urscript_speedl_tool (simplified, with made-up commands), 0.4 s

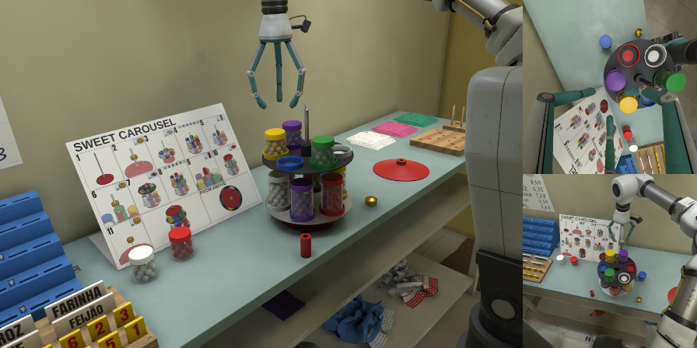R 27 238 958, -1 100 0, -10 0 -99, 65, tips 0 -39 199, 34 20 199, -34 20 199. Base. Camera 527, -3 41 91, 100 6 0

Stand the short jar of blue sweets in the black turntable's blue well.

speedl(in_tool([0.176, -0.124, 0.056, 0.00, 0.02, 0.26]), a=5)
rq_move(159)
set_thumb([0.000, -0.001, 0.002])
set_index([0.000, 0.000, 0.000])
set_middle([0.000, 0.000, 0.000])
set_base([0.000, 0.000, 0.000])
